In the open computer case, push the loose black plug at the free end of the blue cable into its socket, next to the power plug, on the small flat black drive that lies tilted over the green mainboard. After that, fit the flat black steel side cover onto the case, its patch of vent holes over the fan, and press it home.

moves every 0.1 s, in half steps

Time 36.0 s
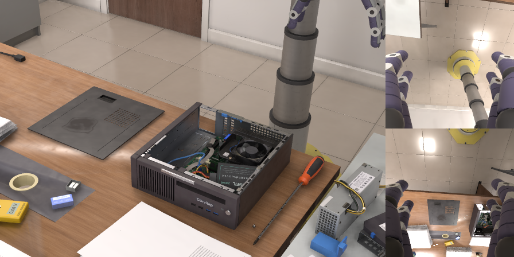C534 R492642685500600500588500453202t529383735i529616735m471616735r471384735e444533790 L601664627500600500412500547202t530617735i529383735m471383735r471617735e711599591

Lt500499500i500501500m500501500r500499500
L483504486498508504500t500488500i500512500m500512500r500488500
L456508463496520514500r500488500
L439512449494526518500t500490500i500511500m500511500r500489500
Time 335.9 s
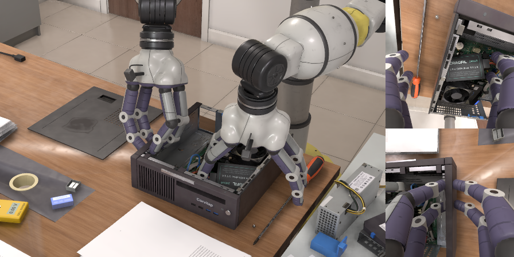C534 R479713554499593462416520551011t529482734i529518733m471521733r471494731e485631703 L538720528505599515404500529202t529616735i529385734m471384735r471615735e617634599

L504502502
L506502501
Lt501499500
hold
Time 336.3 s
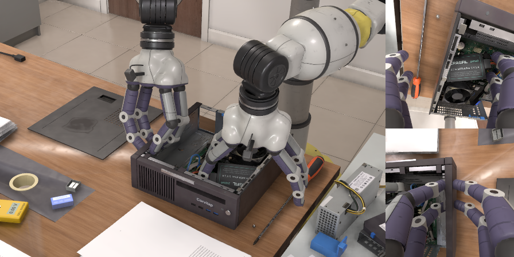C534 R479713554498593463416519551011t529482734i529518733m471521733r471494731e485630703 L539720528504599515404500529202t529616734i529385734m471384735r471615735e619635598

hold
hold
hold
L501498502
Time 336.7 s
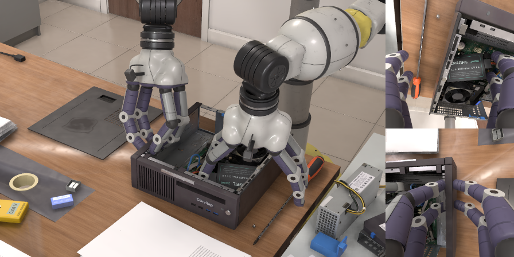C534 R479713554498593463416519551011t529482734i529518733m471521733r471494731e485630703 L539720528504599515404500529202t530615735i529385734m471384735r471615735e619635598

hold
Lt499499500
hold
hold
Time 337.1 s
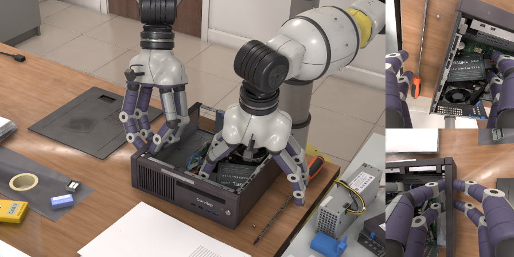C534 R479713554498593463416519551011t529482734i529518733m471521733r471494731e485630703 L539720528504599515404500529202t529615734i529385734m471384735r471615735e619635598

hold
Rr500531482
L498500501
hold
L498500504
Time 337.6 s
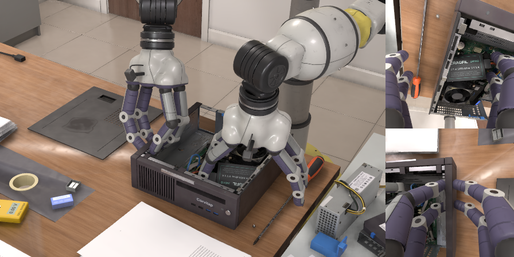C534 R479713554498593463416519551011t529482734i529518733m471521733r471494731e485630703 L539720528504599515404500529202t529615734i529385734m471384735r471615735e619635598

Lt500501500
L498502501
L498502501
L500502503
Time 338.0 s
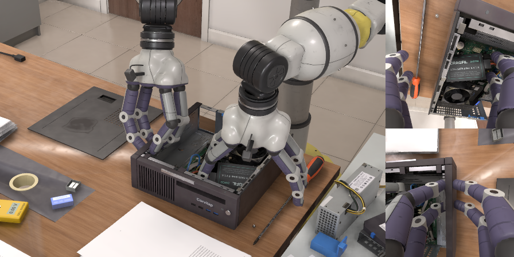C534 R479713554498593463416519551011t529482734i529518733m471521733r471494731e485630703 L538721528504599515404500529202t529615735i529385734m471384735r471615735e619635598

hold
hold
hold
L501500502
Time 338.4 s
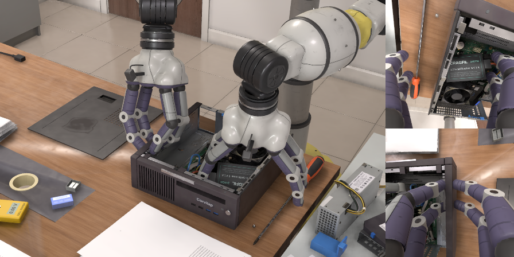C534 R479713554498593463416519551011t529482734i529518733m471521733r471494731e485630703 L539721528504599515404500528202t529615735i529385734m471384735r471615735e620635598

L504500502
Rt500530484r500531483
L504500502
L504500502
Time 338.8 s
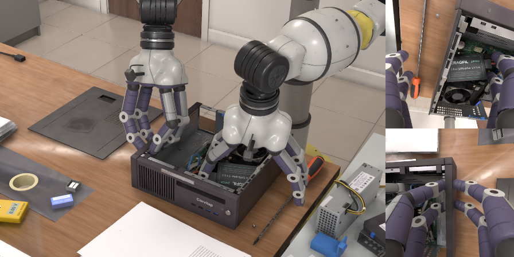C534 R479713554498593463416519551011t529482734i529518733m471521733r471494731e485630703 L539721528504599515404500528202t529616734i529385734m471384735r471615735e621636597

L504500499t501499501
L504500499
Lt500497501
hold
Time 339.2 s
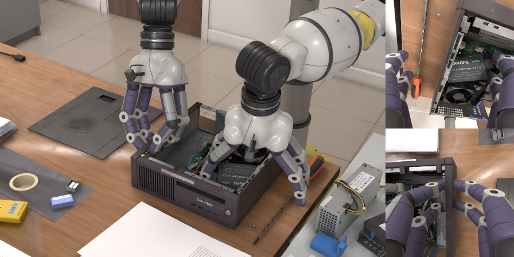C534 R479713554498593463416519551011t529482733i529518733m471522733r471494731e486630703 L540721528504599515404500528202t530617735i529385734m471384735r471615735e622636597

L501500502t499497501
hold
hold
L501498502t500497501
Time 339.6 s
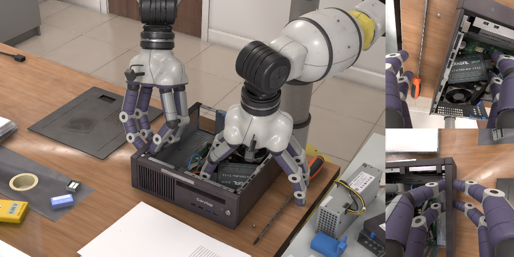C534 R479713554498593463416519551011t529482733i529518733m471522733r471494731e486630703 L540721528504599515404500528202t530616735i529385734m471384735r471615735e622636597

Rr500530484
L500498503
L498498501t499497500
L498496501
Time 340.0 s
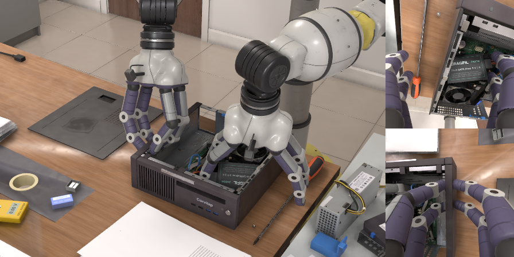C534 R479713554498593463416519551011t529482733i529518733m471521733r471494731e486630703 L540721529504599515404500528202t530615735i529385734m471384735r471615735e622636597

L498496501
L498498504
L498498504
Lt500500501
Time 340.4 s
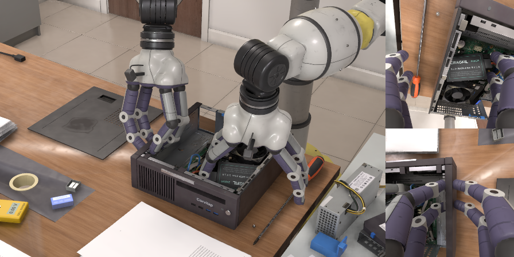C534 R479713554498593463416519551011t529482733i529518733m471521733r471494731e486630703 L539720529504599515404500528202t529613735i529385734m471384735r471615735e621635597

L500500503
L499500506
Lt499501500
hold
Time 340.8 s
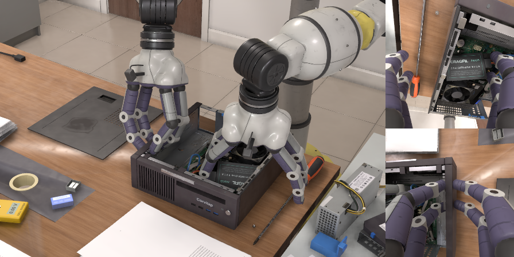C534 R479713554498593463416519551011t529482733i529518733m471522733r471494731e486630703 L539720529504599515404500528202t530614735i529385734m471384735r471615735e622636597

hold
Lt500501499
L500496503
hold
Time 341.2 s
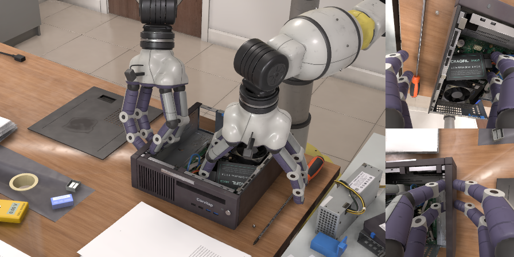C534 R479713554498593463416519551011t529482733i529518733m471521733r471494731e486630703 L539720530504599515404500528202t529615735i529385734m471384735r471615735e622636597

L500494500
L500494500
Lt500501500
hold
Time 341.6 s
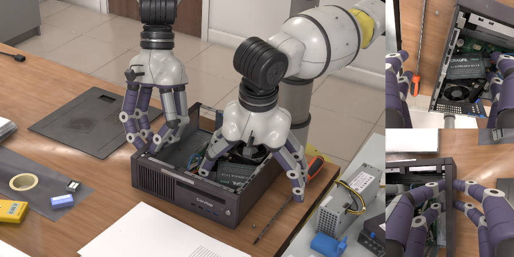C534 R479713554498593463416519551011t529482733i529518733m471521733r471494731e486630703 L539719529505599515404500528202t529615735i529385734m471384735r471615735e622635597

Rr500529485 Lt500501500
hold
Lt500501499
hold
L498500501
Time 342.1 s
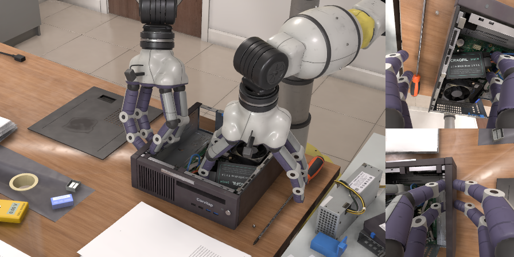C534 R479713554498593463416519551011t529482733i529518733m471521733r471494731e486630703 L539719529505599515404500528202t530615734i529385734m471384735r471615735e622635597

hold
L498502501
L500502503
L500504503
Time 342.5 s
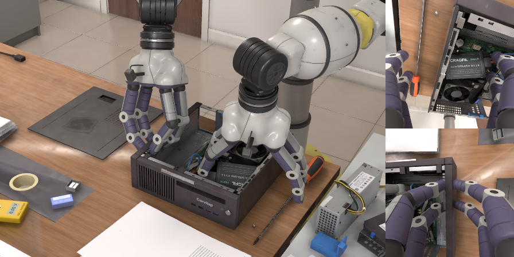C534 R479713554498593463416519551011t529482733i529518733m471522733r471494731e486630703 L539720530504599515404500528202t530615734i529385734m471384735r471615735e622635597

Lt499501500
L501502502
L501502502t500501501
L503502500
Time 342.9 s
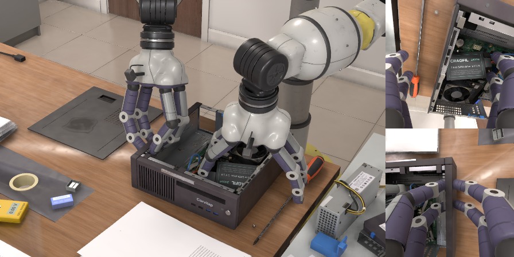C534 R479713554498593463416519551011t529482733i529518733m471522733r471494731e486630703 L539720530504599515404500528202t529616734i529385734m471384735r471615735e622636597

L503502500
L504502499
L506502501
L506500501t500499500
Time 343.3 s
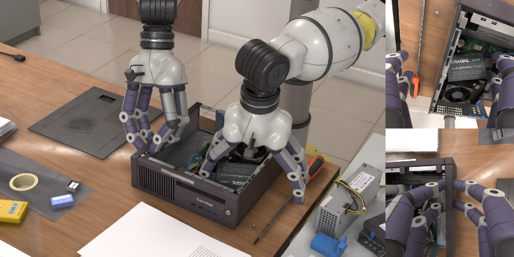C534 R479713554498593463416519551011t529482733i529518733m471521733r471494731e486630703 L539720529504599515404499529202t529617735i529385734m471384735r471615735e623636596

Rt501531484
L503500500t500498500
Lt500497500
hold
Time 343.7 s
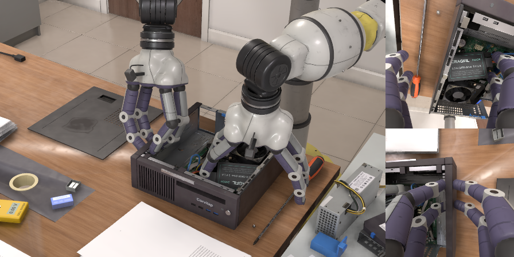C534 R479713554498593463416519551011t530482734i529518733m471522733r471494731e486630703 L540720529504599515404499528202t530617734i529385734m471384735r471615735e624636596

hold
L503502500t500497501
hold
L506502501
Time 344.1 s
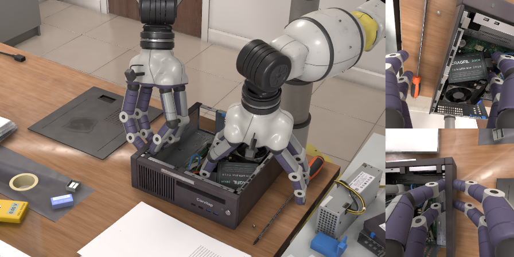C534 R479713554498593463416519551011t530482734i529518733m471522733r471494731e486630703 L540721529504599515404499528202t530616734i529385734m471384735r471615735e624636596

L506502501
L506502501t499496502
L506502501
L506504501t499495502
